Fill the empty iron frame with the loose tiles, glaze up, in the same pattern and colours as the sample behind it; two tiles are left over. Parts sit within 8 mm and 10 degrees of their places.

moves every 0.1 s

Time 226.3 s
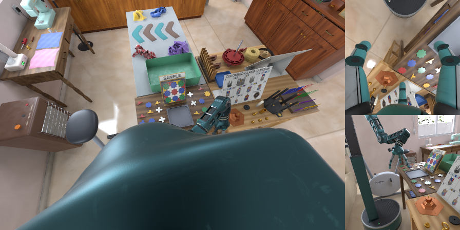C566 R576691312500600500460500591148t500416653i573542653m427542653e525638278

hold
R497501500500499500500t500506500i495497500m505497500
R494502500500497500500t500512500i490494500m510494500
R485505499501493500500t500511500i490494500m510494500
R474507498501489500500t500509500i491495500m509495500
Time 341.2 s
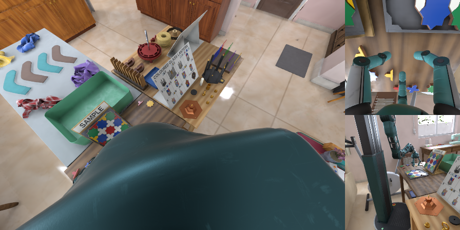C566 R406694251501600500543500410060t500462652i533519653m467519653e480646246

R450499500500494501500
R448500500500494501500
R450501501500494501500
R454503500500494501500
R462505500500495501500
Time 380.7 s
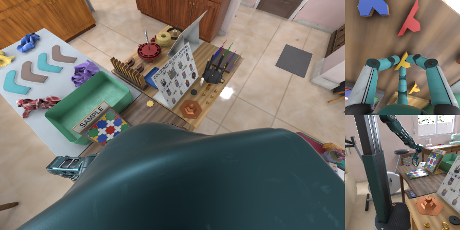C566 R388704241500600500424500565020t500483652i517510652m484509652e435619251

Rt500503500
Rt500504500
Rt500505500
Rt500504500
Rt500500499i498499499m502499499
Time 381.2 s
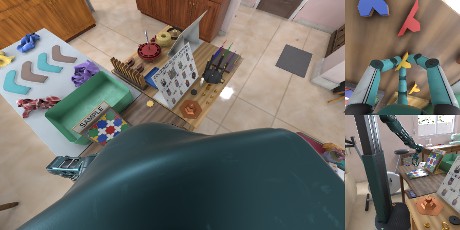C566 R388704241500600500424500565019t500488653i518511653m483510653e435619251

Rt500503498i494497498m506496498
Rt500506496i490494495m510494495
Rt500508496i490494495m511494495
Rt500508496
Ri492495496
hold
Ri492495496
hold
R500497500
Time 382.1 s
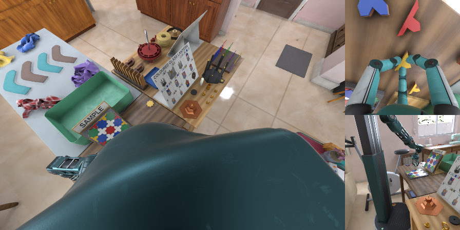C566 R388704241500600500424500565014t500488652i515509651m485509652e435619251

R500493499
R500488497500502500500
R501484494500505500500i492494496m508494495
R503483488501510500500i492494496m508494495
R506485484500515500500i493494496m508493495
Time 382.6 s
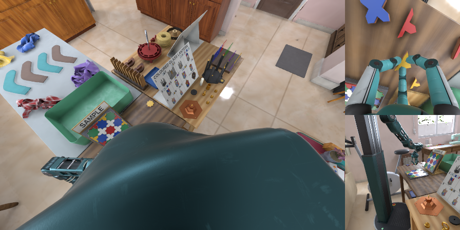C566 R388698238500600500429500571014t500488652i515509651m485509651e440625249

R516489489500522500500t500508496i493494496m508493496
R527493500500527500500i493494496m508493496
R534497513500531500500i493494496m508493496
R534498523499533500500i493494496m508493495
R533499528499534500500i493493496m508493495
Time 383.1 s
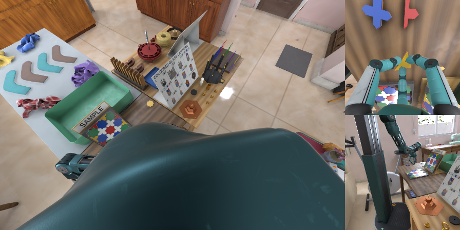C566 R401694240500600500470500595014t500488652i515509651m485509652e461639252

R532500530500535500500i493493496m508493495
R531501530500535499500i493493496m508493495
R531501529500534499500i493493496m507492495
R529502527500532500500i493493497m507492496
R527502525501529500500i493493496m507492496
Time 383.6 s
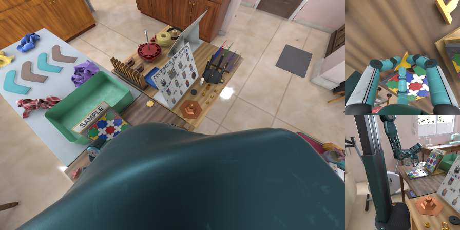C566 R417694255500600499530501595014t500488652i515509651m485508651e484647253

R522503520501524500500i493493496m507492496
R518503515501518500500i493493496m507492495
R513503510500513500500i494493496m507492495
R509503506500509500500i494493496m507492495
R505502503i494493496m507492496
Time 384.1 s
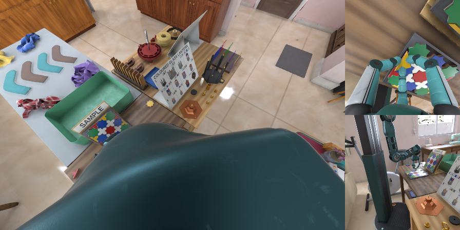C566 R425696262500600499558501582014t500488652i515509651m485509651e495648250

R502501502501502500500t500509496i494493496m507492496
Ri494493496m507492496
Ri494493497m507492496
Rt500508496i494493496m507492495
Ri494493496m507492495
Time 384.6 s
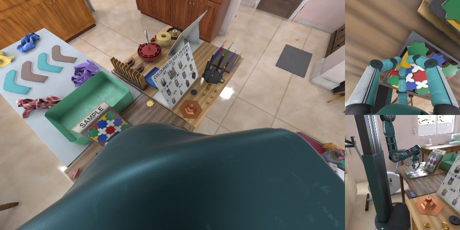C566 R426696262500600500559500581014t500488652i515509652m485509651e496648250

R500501500i494493496m507492496
R500504500i494493496m507492496
R501506500i494493496m507492496
R501507500i494493497m507491496
R500506501i494493497m507491496
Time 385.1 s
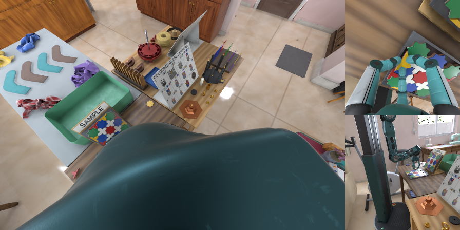C566 R426698262500600500559500581014t500488652i515509651m485509652e496648250

R500504501i494493497m507491496
Rt500506497i496494497m505493497
Rt500502499i499498499m502498499
Rt500499500i501500500m499500500
Rt500499500i501501500m499501500
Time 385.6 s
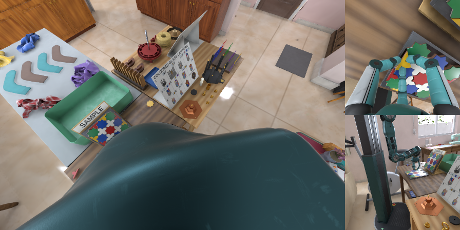C566 R426699263500600500559500581017t500487652i516509652m484509652e497648250

Rt500498500i502501500m498501500
Rt500498500i502501500m498501500
Rt500497500i503502500m497502500
Rt500497500i502501500
Rt500495500m499500500
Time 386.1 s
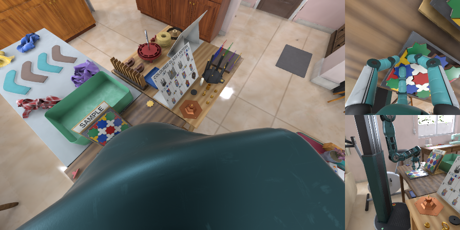C566 R426699263500600500559500581024t500483652i519511652m481511652e497648250

Ri499499500
Rt500497500
hold
Rt500499500
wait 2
R500498500t500498500i502501500m498501500
R500495500
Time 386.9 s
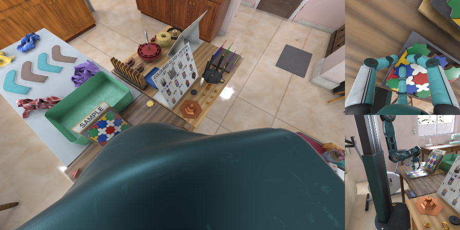C566 R426699263500600500559500581026t500478652i518511652m481511652e497648250

R500491500
R500489500
R500491500
R500494500
hold
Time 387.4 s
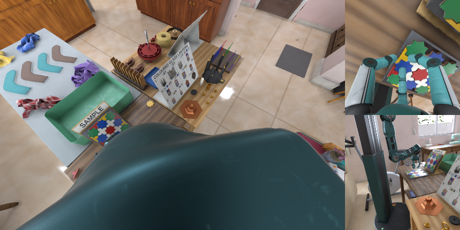C566 R426694263500600500559500581029t500477652i520511652m480512652e496648250

hold
hold
R500499500
Re498505501
Re497511501
Re496515502
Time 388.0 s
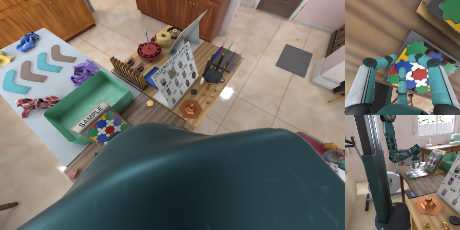C566 R426692263500600500559500581029t500477652i520511652m480512652e496648250

Re496515502
R500500500e496513502
Re497509501
hold
hold
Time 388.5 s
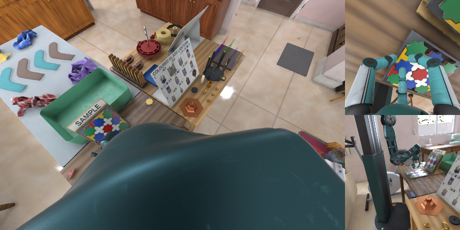C566 R426686263500600500559500581029t500477652i520511652m480512652e494648251

hold
hold
B500500501
B500500507
B500500518
B500500531
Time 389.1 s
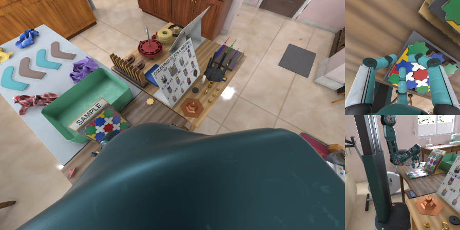C566 R426687263500600500559500581029t500477652i520511652m480512652e494648251

B500500542
R499500499 B500500551
B500500560
B500500567
B500500574
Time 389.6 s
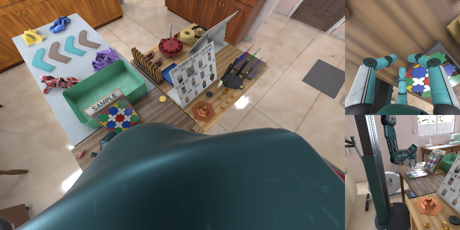C566 R426687262500600500559500581029t500477652i520511652m480512652e494648251

B500500579
R500500499 B500500582
B500500584
B500500583
B500500582
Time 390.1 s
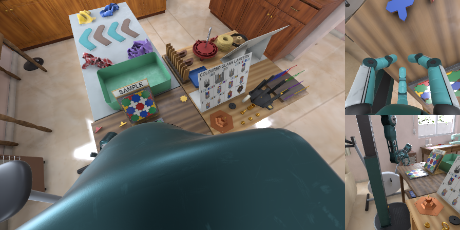C566 R426687262500600500559500581029t500477652i520511652m480512652e494648250

B500500578
B500500573
B500500566
B501500559
B501500549
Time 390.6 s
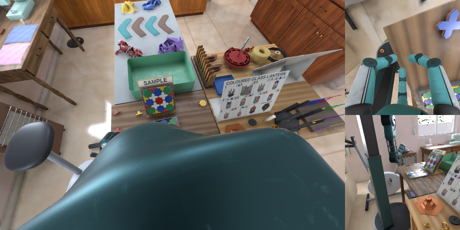C566 R426687262500600500559500581029t500477652i520511652m480512652e494648251

R500500501 B500500539
B500500528
R501500501 B500500516
hold
hold
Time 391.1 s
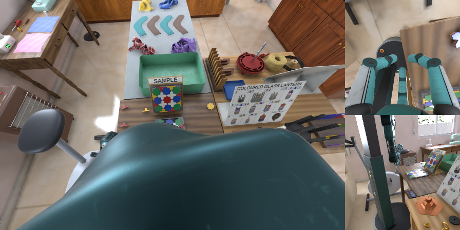C566 R426687263500600500559500581030t500477652i520511652m480512652e494648251

hold
R499500504500501500500 B500500500
R499500509500503500500
R497500518500505500500
R496500528500508500500
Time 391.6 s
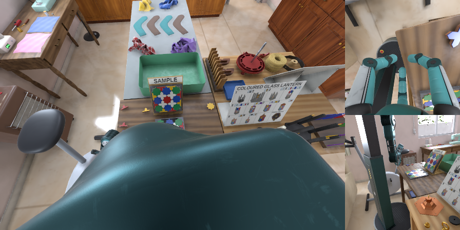C566 R426687266500600500562500578030t500477652i520511652m480512652e493648252

R494499540500512500500
R492499549500514500500
R491500556500516500500
R491500560501518500500
R491500562501519500500
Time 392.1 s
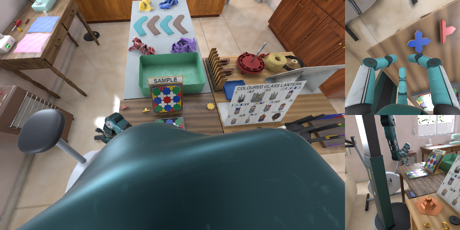C566 R422687292500600499580501560030t500477652i520511652m480512652e484646261

R490500562501518500500
R490500563501518500500
R491499562501518500500
R491499562501518500500
R490500562501518500500
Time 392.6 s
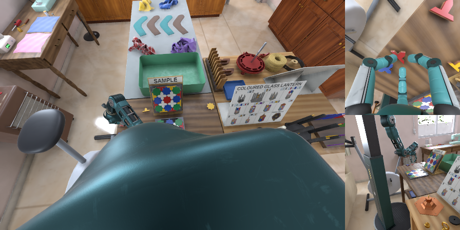C566 R417687324500600499595500531030t500477652i520511652m480512652e474639279

R491502558501517500500
R492503552501516500500
R493505543501513500500
R494507534501510501500
R496507523501507501500
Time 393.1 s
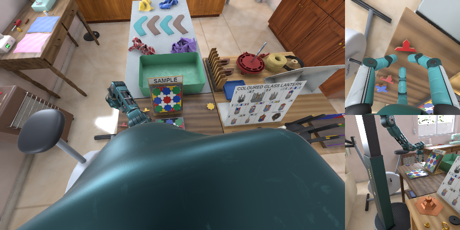C566 R413689349500600499600500505030t500477652i520511652m480512652e467626296

R497506515501505500500
R498504508
R499502504
hold
hold
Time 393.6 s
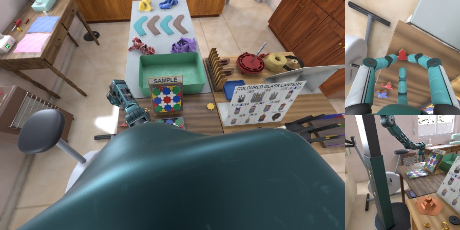C566 R412691353500600500600500501030t500477652i520511652m480512652e465623299

hold
R500507499
R500513500t500501500i499499500m502499500
R500514500t500502499i497499499m503498499
R500511500t500502500i499500500m501499500
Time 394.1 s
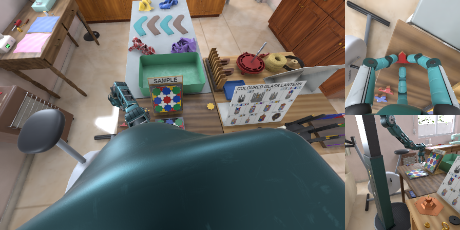C566 R412695353500600500600500501026t500478652i519511651m481511652e465622300

R500507500t500501500m501500500
R500503500t500504499i496498498m504497498
Rt500499501i501500501m499500501
Rt500502499i497498499m503498499
Rt500500501i501501502m499501502
Rt500504501i498499501m503498501
Rt500503501i498499501
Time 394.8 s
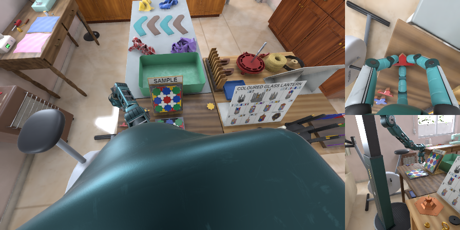C566 R412696353500600500600500501021t500482653i517510652m484509653e465621300

Rt500505500i496498500m504497500
Rt500501500i499500500m505497500
Rm505497500
R500501500t500500499m505497499
Rt500505498i495497498m503498498
Rt500508497i491495496m506496496
Rt500511496i487492494m510494494
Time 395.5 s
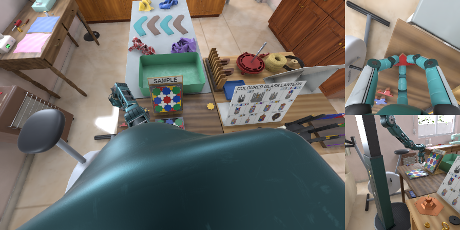C566 R412697353500600500600500501015t500484653i516509653m488507653e464621301

Rm510494494
R500500500
hold
hold
R500498500
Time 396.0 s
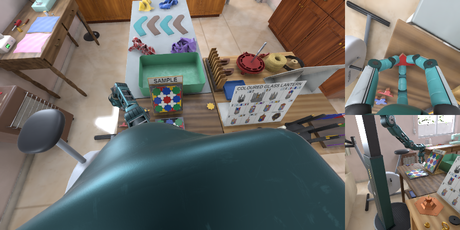C566 R412697353500600500600500501014t500484653i515509653m489506652e465621300

R500495500
R502490499
R506486498500498500500
R513484496500495500500
R522484493500492500500
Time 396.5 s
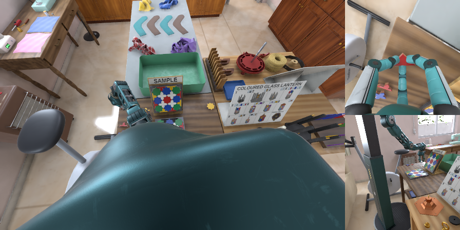C566 R414691353500600500600500504014t500484653i515509653m489506652e467625298

R534487488500488500500
R545491485499484500500
R551495483499481500500
R552497483499481500500i489492494
R547499484499482499500i489492494
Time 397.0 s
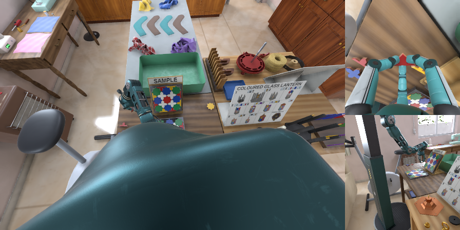C566 R439686344499600501594501534014t500484653i515509653m489506652e482636289

R539500487499485499500i489492494
R529501490499489499500i489492494
R520501494499493499500i489492494
R512501496500495499500i489492494
R506500498i489492494
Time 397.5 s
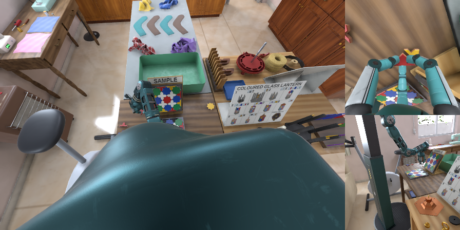C566 R450687341500600500588500548014t500484653i515509653m489506652e486638287

Ri489492494
R500500500499500500500i489492494
Ri489492494
Ri489491494
Ri489491494
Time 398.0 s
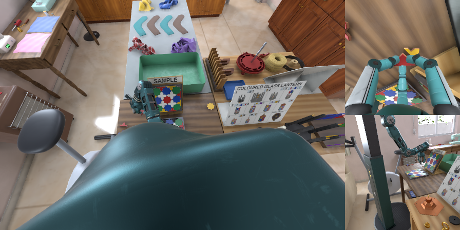C566 R451687340500600500587500549014t500484653i515509653m489506652e487638287

Ri489491494
R500500500i489491494
Ri489491494e500494499
Rt500510495i489491493m509495495e501490498
Ri489491493e501486498
Ri489491494e501486498
R500501500i489491494e500483499
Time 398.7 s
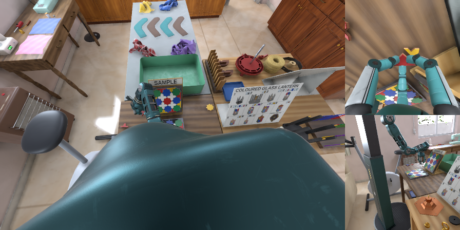C566 R451692340500600500587500549014t500484653i515509652m489506652e487638287

Ri489491494e500481499
Ri489491494e500479499
Ri489491494e500479500
Ri489491494e500479501
Ri489491494e499478502
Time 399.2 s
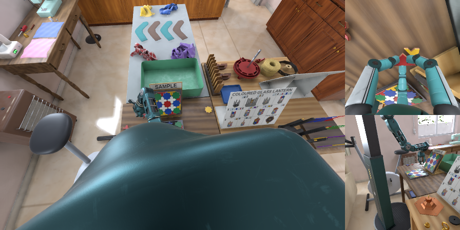C566 R451703340500600500587500549014t500484653i515509652m489506652e487638287

Ri489491494e499477502
Ri489491494e499476503
R500499500i489491494e499476504
Ri489491494e499479504
Ri489491494e499483504
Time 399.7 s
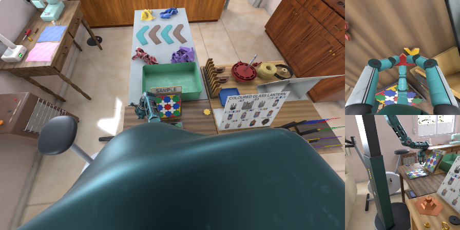C566 R451713340500600500587500549014t500484653i515509652m489506652e486637289

Ri489491494e499487503
Ri489491493e499490503
Ri489491494
R500499500i489491494
Ri489491494
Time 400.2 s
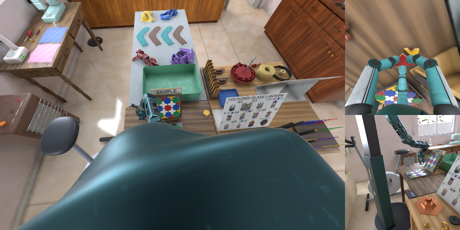C566 R451716341500600500587500549014t500484653i515509652m489506652e485636290

Ri489491494
Ri489491494
Ri489491494
R500499499501499500500i489491494
R501498498503497501500i489491494
R503498496504494502500i489491494
R506498494504489502500i489490494
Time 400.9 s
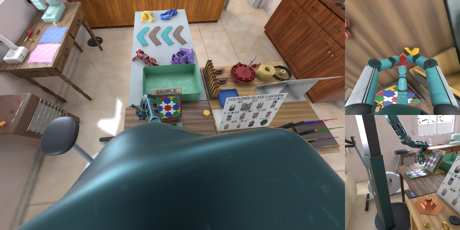C566 R451716340498600503585500552014t500484653i515509652m489506652e487638287

R509498491504483501500i489490494
R511498489505477500500i489490494m508496496
R514498486506473500500i489490494
R516497485508469499500i489490494
R518496484510467499500i489490493
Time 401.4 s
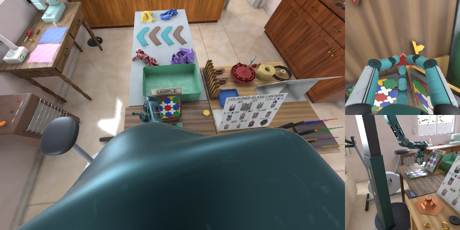C566 R458715334494599512556493582014t500484653i515509653m489506652e490641280

R519496485511467498500i489490493
R521497487512467496500i489490493
R521497489513467494500i489490494
R521497490512468493500t501510496i489490494
R521497492510468491500t501510496i489490494
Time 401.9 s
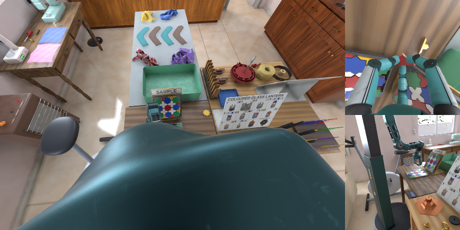C566 R468713328489595528501472596014t500484653i515509653m489506652e494646266

R522498495509468489500i489490494
R522500497507468487500t501510495i489490493
R522501498503469486500t501510495i489490493
R522502501496468485500t501510495i489490493
R522505502490469485500i489490494
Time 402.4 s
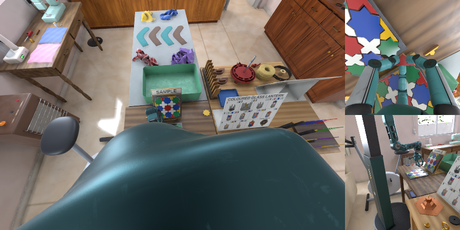C566 R480713327492595529443471577014t500484653i515509653m489506652e495647261

R520506504488470487500i489490494
R518507504488474491500t501510496i489490494
R515507503489478494500t501510496i489490493
R511507502490483495500t501510496i489490493
R507506502491488497500t501510495i489490493
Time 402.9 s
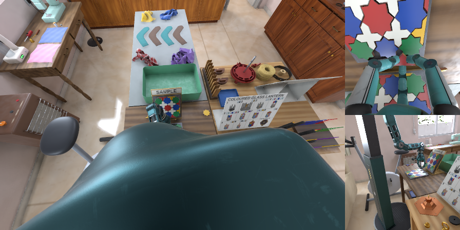C566 R489717327499600506411497546014t500484653i515509653m489506652e492645271

R504505502492493498500t501508496i491491494m506497497
R502503501t501507496i493492495m504498498
R501501500498499499500t501507497i493492495
R500500500500499500500i492492495
R500500500t501508497i491491495
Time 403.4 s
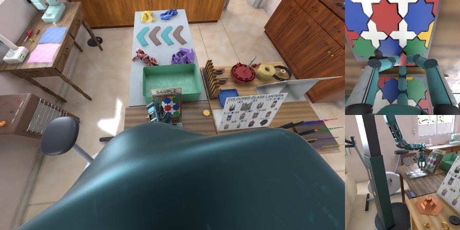C566 R490718328500600500409500541015t500484653i515509652m489507652e492644274

Rt501508496i492491495
Rt501508496i492492495
R500501500t501508496i492492495
R500504499500501500500t501508497i492492495
R501507499i492491495
